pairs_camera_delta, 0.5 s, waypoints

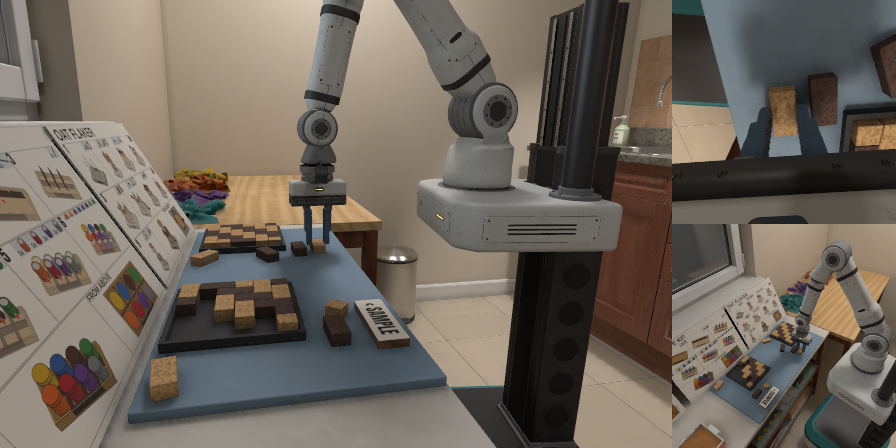R -38 30 907, -1 97 23, -98 4 -21, 25. Camera 278, 1 -97 -23

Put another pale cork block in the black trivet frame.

position x=+0 y=-28 z=-11 grip=-24
